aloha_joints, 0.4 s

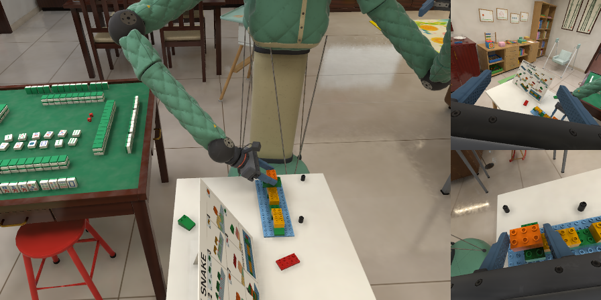R joints 79 39 -120 92 -22 30 -102, 717 -55 72, -11 81 -57, 99 13 -1, 57. L joints 18 43 14 134 -106 63 -8, 660 346 601, 78 -61 -15, -63 -77 -11, 110. Torso joints 797. Camera 1581 -134 852, -78 -7 -62, -9 100 0
[0.316, 0.753, 0.252, 2.335, -1.844, 1.101, -0.140, 1.00, 1.378, 0.675, -2.086, 1.613, -0.390, 0.530, -1.785, 0.52, 0.797]

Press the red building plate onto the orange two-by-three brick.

[0.313, 0.754, 0.257, 2.340, -1.842, 1.101, -0.140, 1.00, 1.406, 0.682, -2.094, 1.637, -0.395, 0.520, -1.757, 0.52, 0.797]
